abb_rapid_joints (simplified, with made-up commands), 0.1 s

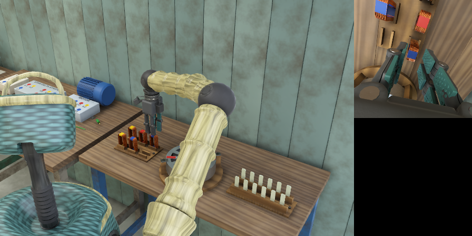R joints 119 14 53 74 -54 -74 -23, 879 -10 113, 0 0 -100, 93 -37 0, 31. Torso joints 500. Camera -534 -434 1007, 85 19 -50, 21 -98 -1
MoveAbsJ [119.0,14.1,53.5,73.7,-53.6,-74.2,-23.4], v10, fine, tool0;
g_MoveTo 30.8;
Set_torso [499.7];

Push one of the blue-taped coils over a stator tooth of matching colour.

MoveAbsJ [118.8,14.0,53.3,73.9,-53.6,-73.7,-23.3], v10, fine, tool0;
